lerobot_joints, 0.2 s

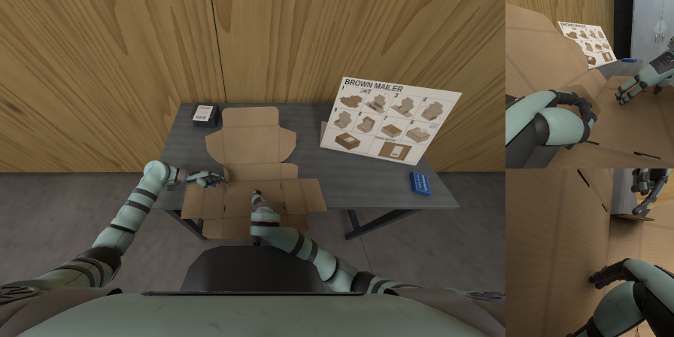R joints 8 11 -54 113 1 -98 35, 342 -50 819, 30 -49 -82, 78 62 -8, 81, tips 13 -10 103, 18 88 105, 4 89 105. L joints 15 27 -13 85 118 -89 -5, 385 143 843, -43 -57 -70, -67 72 -17, 0, tips 28 -65 79, 24 -91 102, 5 -34 54. Torso joints 308. Base. Head 0 53. Camera 96 2 1425, 55 0 -83, 0 -100 0
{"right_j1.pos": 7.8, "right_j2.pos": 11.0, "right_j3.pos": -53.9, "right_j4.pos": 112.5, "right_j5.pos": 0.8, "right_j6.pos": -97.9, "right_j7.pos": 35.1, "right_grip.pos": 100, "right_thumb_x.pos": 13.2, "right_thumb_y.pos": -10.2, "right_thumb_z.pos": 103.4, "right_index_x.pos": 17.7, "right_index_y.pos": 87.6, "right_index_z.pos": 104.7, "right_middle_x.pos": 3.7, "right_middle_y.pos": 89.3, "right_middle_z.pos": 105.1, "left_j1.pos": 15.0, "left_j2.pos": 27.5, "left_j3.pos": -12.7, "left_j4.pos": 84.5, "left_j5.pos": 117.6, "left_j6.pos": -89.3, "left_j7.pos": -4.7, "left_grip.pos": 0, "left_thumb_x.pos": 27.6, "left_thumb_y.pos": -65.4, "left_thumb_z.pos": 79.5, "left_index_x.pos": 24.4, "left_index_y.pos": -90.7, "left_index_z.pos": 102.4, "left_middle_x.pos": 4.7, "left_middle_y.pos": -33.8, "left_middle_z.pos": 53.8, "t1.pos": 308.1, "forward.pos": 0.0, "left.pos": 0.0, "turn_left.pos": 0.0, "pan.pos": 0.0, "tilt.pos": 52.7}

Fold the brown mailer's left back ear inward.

{"right_j1.pos": 7.9, "right_j2.pos": 10.6, "right_j3.pos": -53.5, "right_j4.pos": 111.2, "right_j5.pos": 2.1, "right_j6.pos": -98.8, "right_j7.pos": 34.3, "right_grip.pos": 88, "right_thumb_x.pos": 13.1, "right_thumb_y.pos": -10.3, "right_thumb_z.pos": 103.4, "right_index_x.pos": 25.0, "right_index_y.pos": 73.3, "right_index_z.pos": 107.3, "right_middle_x.pos": 3.8, "right_middle_y.pos": 89.0, "right_middle_z.pos": 105.2, "left_j1.pos": 15.3, "left_j2.pos": 27.0, "left_j3.pos": -13.0, "left_j4.pos": 84.4, "left_j5.pos": 117.0, "left_j6.pos": -88.9, "left_j7.pos": -4.6, "left_grip.pos": 0, "left_thumb_x.pos": 27.6, "left_thumb_y.pos": -65.3, "left_thumb_z.pos": 79.7, "left_index_x.pos": 24.4, "left_index_y.pos": -92.6, "left_index_z.pos": 102.4, "left_middle_x.pos": 4.7, "left_middle_y.pos": -33.8, "left_middle_z.pos": 53.7, "t1.pos": 307.6, "forward.pos": 0.1, "left.pos": 0.0, "turn_left.pos": 0.0, "pan.pos": 0.0, "tilt.pos": 52.7}
